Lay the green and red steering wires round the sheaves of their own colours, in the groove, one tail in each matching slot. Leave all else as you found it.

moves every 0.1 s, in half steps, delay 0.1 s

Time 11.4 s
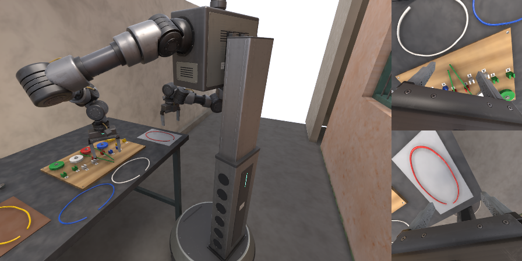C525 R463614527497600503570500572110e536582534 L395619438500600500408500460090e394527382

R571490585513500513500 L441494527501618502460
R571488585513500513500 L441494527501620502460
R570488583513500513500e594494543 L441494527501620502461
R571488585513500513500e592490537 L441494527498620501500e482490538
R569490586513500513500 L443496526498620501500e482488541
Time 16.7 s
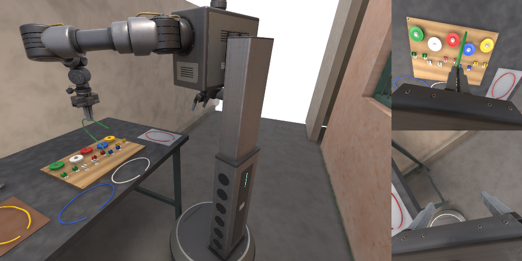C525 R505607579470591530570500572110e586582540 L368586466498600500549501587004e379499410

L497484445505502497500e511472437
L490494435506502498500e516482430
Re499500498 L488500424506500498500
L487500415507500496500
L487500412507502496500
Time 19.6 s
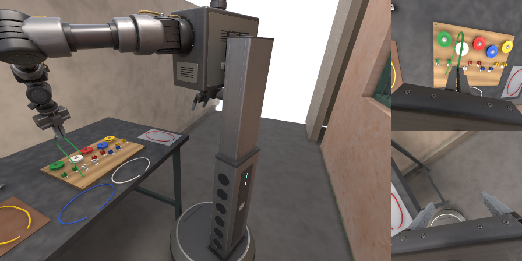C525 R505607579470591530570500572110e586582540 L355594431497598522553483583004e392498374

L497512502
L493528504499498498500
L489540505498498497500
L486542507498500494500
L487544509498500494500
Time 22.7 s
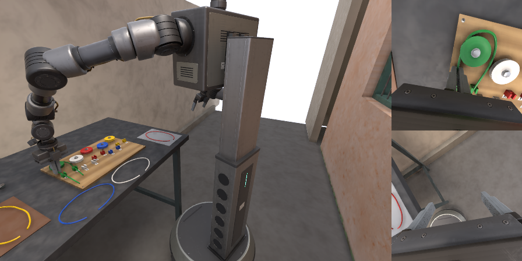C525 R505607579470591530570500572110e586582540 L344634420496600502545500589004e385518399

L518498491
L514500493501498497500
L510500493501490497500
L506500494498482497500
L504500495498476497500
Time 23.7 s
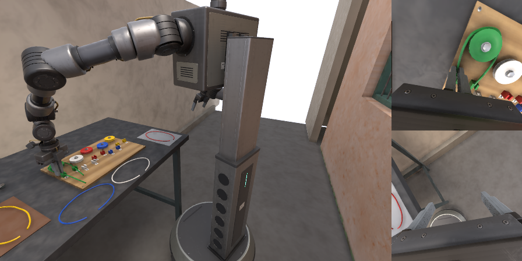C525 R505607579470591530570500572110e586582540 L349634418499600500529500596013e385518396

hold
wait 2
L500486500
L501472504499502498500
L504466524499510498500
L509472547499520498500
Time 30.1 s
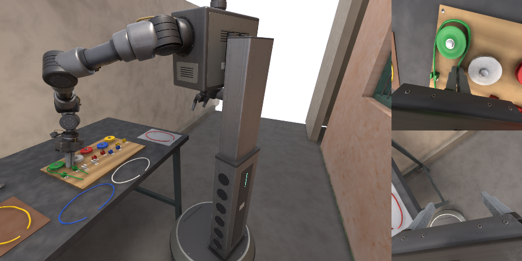C525 R505607579470591530570500572110e586582540 L351634432489596474537529588004e382521417

L501500504506510501500
L497498507511518502500
L496496508514520503500
L496496508514518503500
L497498502509504503500
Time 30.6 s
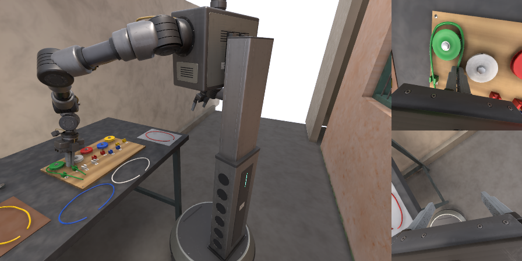C525 R505607579470591530570500572110e586582540 L350633433485597482547523585004e382519413

L496498498504488502500
L498498497500480500500
L499500498500480500500
L499500498500488500500
hold
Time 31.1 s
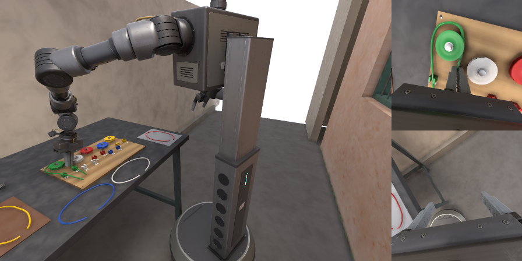C525 R505607579470591530570500572110e586582540 L349633433485598483537521590004e382519410

L500500500500498500500
hold
hold
hold
L507498496
L513498491501500502500
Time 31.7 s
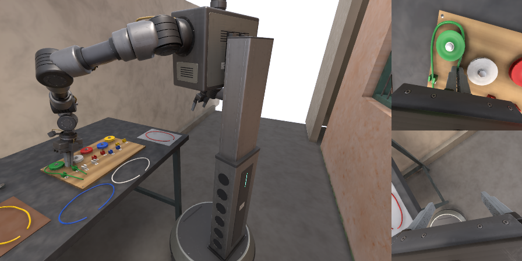C525 R505607579470591530570500572110e586582540 L349633433486598483536521591004e382519411

L519500489501502502500
L519500489
L518500491500502500500
L514502493500502500500e500494493
L509502496
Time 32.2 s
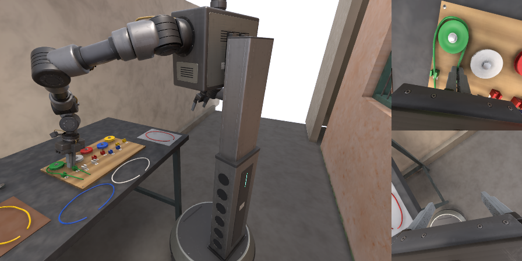C525 R505607579470591530570500572110e586582540 L353633431484597484537521590004e383518406

hold
hold
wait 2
L502500499500500500510
hold
hold
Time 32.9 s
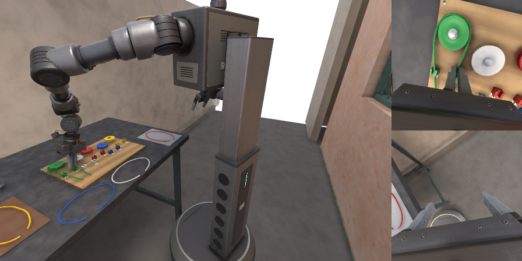C525 R505607579470591530570500572110e586582540 L355633430484597484538521590014e383518406

hold
L497500502502502496500
L493500504509504492500
L488502508513508487500
L487502509517510482500
L488502511517508482500
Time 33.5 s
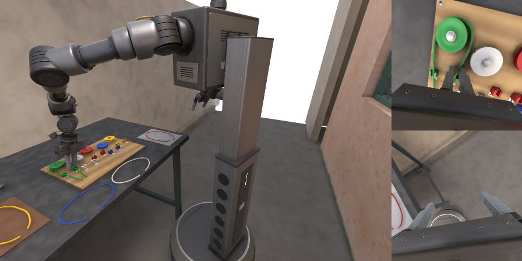C525 R505607579470591530570500572110e586582540 L353633431489599489541514590014e383517405

L490500507514506486500
L493500507509504492500
hold
hold
hold
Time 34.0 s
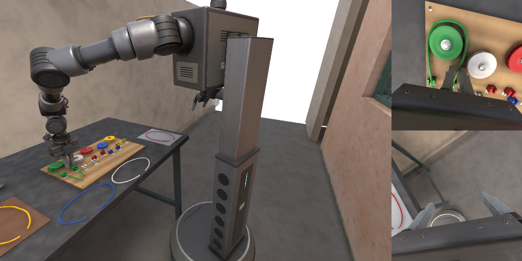C525 R505607579470591530570500572110e586582540 L351634433500600500547500588014e383518405

hold
hold
L500498500500500500486
hold
hold
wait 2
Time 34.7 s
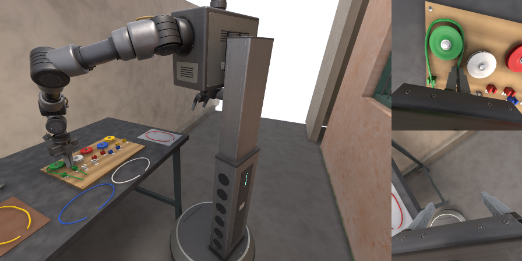C525 R505607579470591530570500572110e586582540 L351634433500600500547500588004e383518405

hold
L500500500499504503500
L498496504498508511500
L496494505498510518500
L496494505498510518500
L497496502496502515500
L496498498492488510500
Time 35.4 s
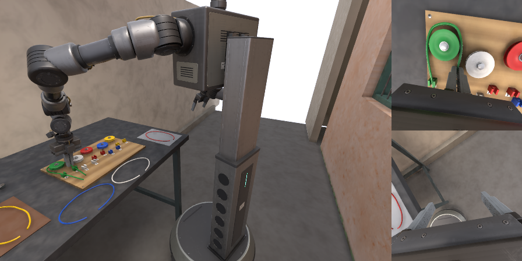C525 R505607579470591530570500572110e586582540 L350633433489599499552507585004e383517403

L495500496490480507500
L495500496489476505500
L496500498492480506500
hold
hold
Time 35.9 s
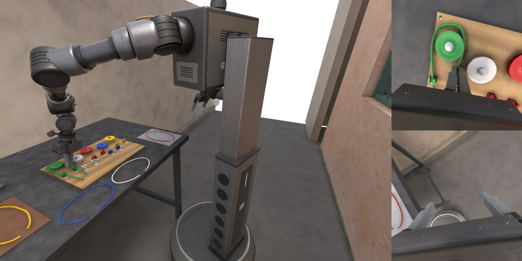C525 R505607579470591530570500572110e586582540 L349633433484598490539516591004e383518406

hold
L500498500
hold
hold
hold
L507498496505498497500
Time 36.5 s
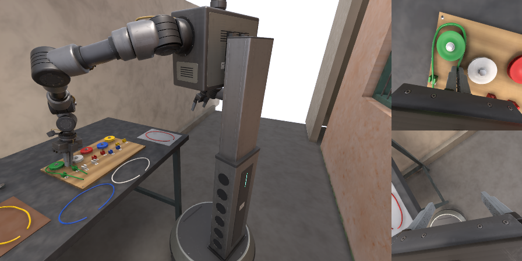C525 R505607579470591530570500572110e586582540 L349632433483598488537517591004e383518406

L514496493508496494500
L519494489511496488500
L521490491513498484500
L518488491512500482500
L516490494511500483500
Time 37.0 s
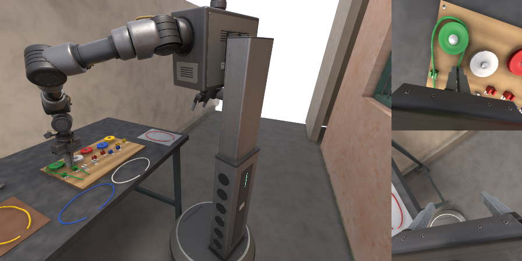C525 R505607579470591530570500572110e586582540 L353631431493600497536506593004e384516401

L514494493507500488500
L519498489501502494500
L521498488499504498500
L521498488499504498500
L523500487500506500500
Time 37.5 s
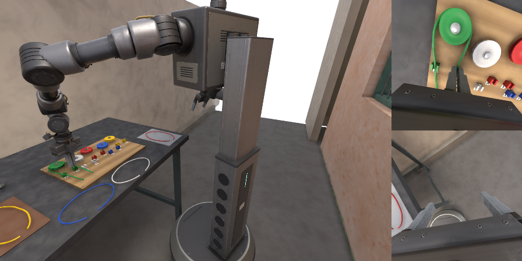C525 R505607579470591530570500572110e586582540 L357630429500600500538500592004e384515397

L526502485500510500500
L529500486500512500500
L527498487499510498500
L518498491501506497500
L508500494
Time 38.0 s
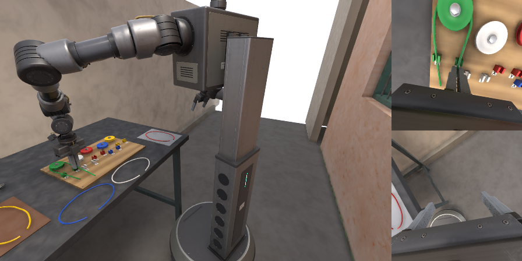C525 R505607579470591530570500572110e586582540 L363630426500600500546500589004e386514392

hold
hold
hold
L503504501498500501500
L504508499498502501500
L504510499499504503500
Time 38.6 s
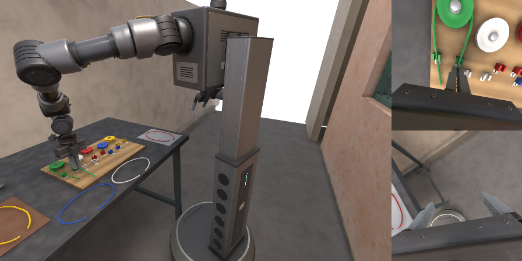C525 R505607579470591530570500572110e586582540 L364631425500600500546500589004e386514391

L502510499502504503500e498500504
L502510499502504503500e500500500
L502508499502504503500e502502496
Le502502496
L503502501500502500510
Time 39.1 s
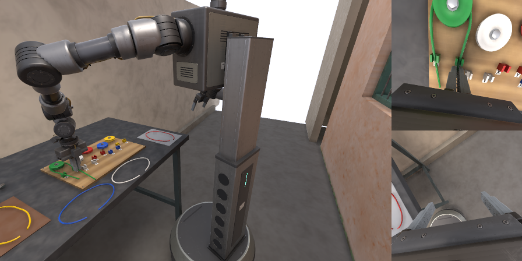C525 R505607579470591530570500572110e586582540 L364633425497600501549500587004e386515391

hold
L502500499500500500500
hold
hold
hold
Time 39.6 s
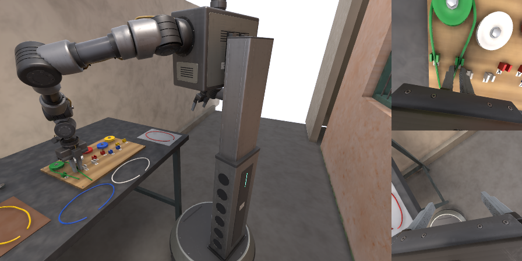C525 R505607579470591530570500572110e586582540 L365633425497600501550500587014e386515391

hold
L499494498499508498500
L498486497498514497508
L495466503497508495500
L492448517498498497500
L483448550501490497500
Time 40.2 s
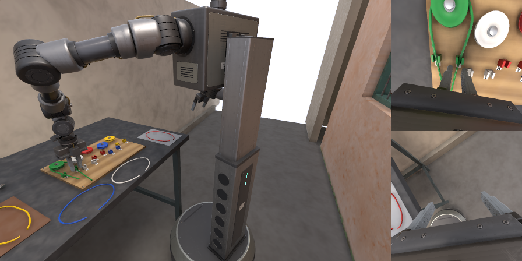C525 R505607579470591530570500572110e586582540 L364631424498600500555501584021e386513391

L477460573499484498500
L475470582499484498500
L478476572500486500500
L486484550500490500500
L491490530500494500500
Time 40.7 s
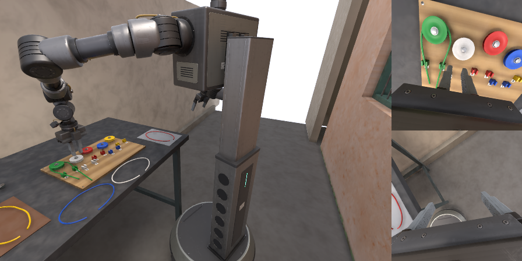C525 R505607579470591530570500572110e586582540 L358620441500600500545500590022e382510401

L496494515
hold
L500500500
hold
hold
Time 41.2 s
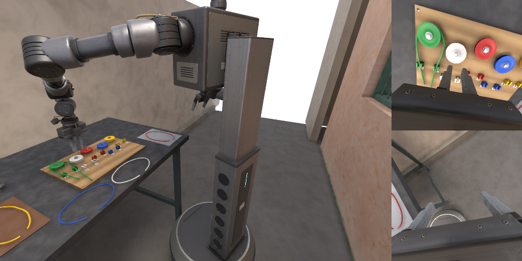C525 R505607579470591530570500572110e586582540 L357618445500600500542500591022e381510404

hold
L512500511500498500500
L526500528e497496514
L544498552500496500500
L560496573500496500500
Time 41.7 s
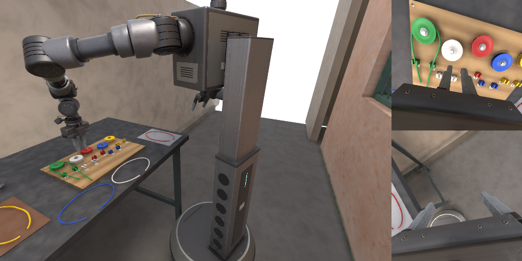C525 R505607579470591530570500572110e586582540 L361619449500600500541500591022e381510405

L569498579500494500500
L570498581500494500500
L572498579499494498500
L569498579500494500500
L569500579500494500500e503508573
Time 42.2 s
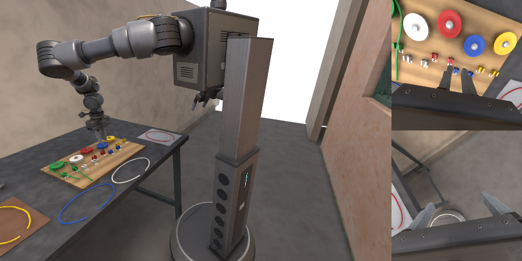C525 R505607579470591530570500572110e586582541 L378618470500600500536500593022e380513418

L570498581500496500500
L570496581500496500500
L570498581500494500500
L569498579500494500500
L569498579499494498500
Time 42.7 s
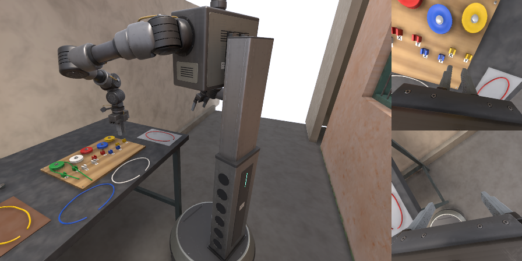C525 R505607579470591530570500572110e586582540 L395617489500600500532500595022e382517439

L570498581500494500500
L570498581500494500500
L572498579500494500500
L572498579500494500500e545504590
L570498581500494500500e550504587
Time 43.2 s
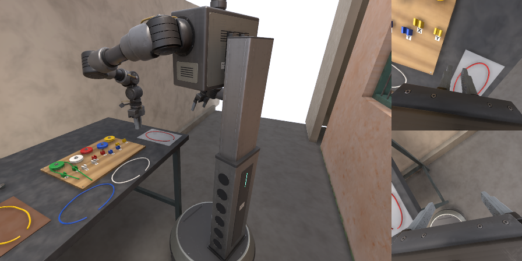C525 R505607579470591530570500572110e586582540 L415617512500600500526500597022e391521461

L569496582500496500500
L571498578500496500500
L568502577500494500500
L560516568500494500500
L550530558
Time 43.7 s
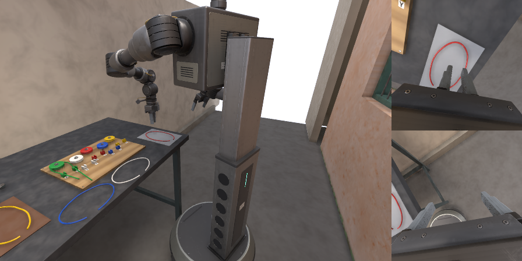C525 R505607579470591530570500572110e586582540 L433617533500600499521501598022e406523483

L531534532
L511528512503498501500
L501516502
L499506498
hold
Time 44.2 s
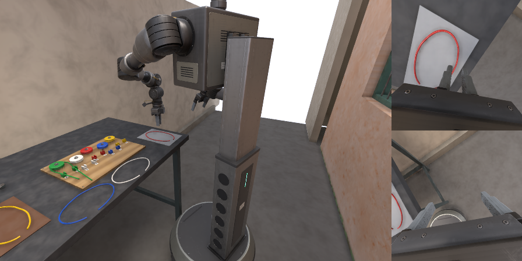C525 R505607579470591530570500572110e586582540 L438624539500600500519500598022e416528490

hold
hold
L500514500
L499528498
L502542499498502501500
